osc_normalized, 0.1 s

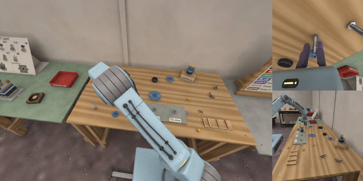R 464 460 51, -1 0 -100, -73 68 1, 22. Base. Camera 18 194 653, 65 8 -76, 12 -99 0

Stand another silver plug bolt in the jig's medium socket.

[0.007, -0.005, -0.005, 0.000, 0.000, 0.000, 0.39, 0.000, 0.000, 0.000]
